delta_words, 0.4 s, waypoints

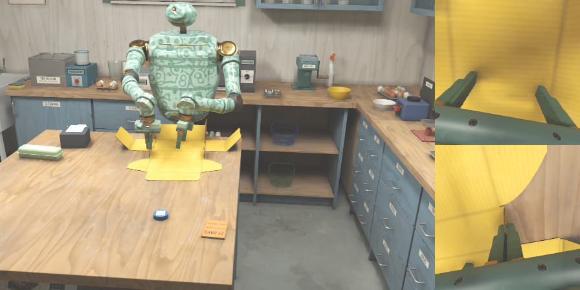R -300 711 1879, 2 100 7, -100 2 -1, 2. L -168 748 2038, -17 99 3, 17 0 98, 96. Base. Camera 764, 1 35 94, 100 -2 0

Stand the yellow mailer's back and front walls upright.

R up 8 away 7 tipnear 2 tipleft 1 open 2 L right 2 down 10 away 1 tipaway 0 open 1 B500500500
